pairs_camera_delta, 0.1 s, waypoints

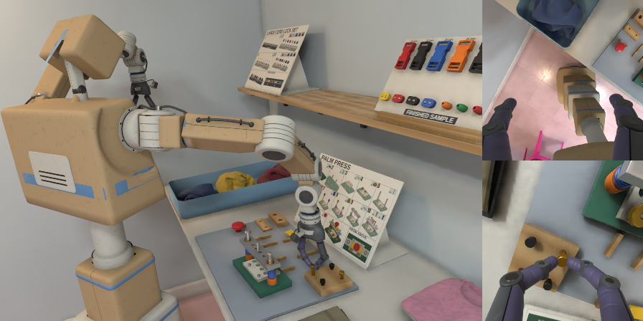R 217 313 1144, 11 95 31, -66 -16 73, 10, tips 0 -14 145, 0 13 146. L -374 -161 1481, 10 95 30, 83 9 -55, 126, tips 0 75 146, 0 -74 147. Base. Camera 1497, -10 -95 -30

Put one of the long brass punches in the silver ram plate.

R: position x=-32 y=-49 z=-1 rotation rx=-0.7 ry=-5.9 rz=-1.4 grip=-10 thumb thumb_x=+0 thumb_y=+9 thumb_z=-4 index index_x=+0 index_y=-15 index_z=-7 | L: position x=-1 y=+0 z=+0 rotation rx=+0.0 ry=+0.0 rz=-0.1 | base forward=+0 left=-1 turn_left=+0.0
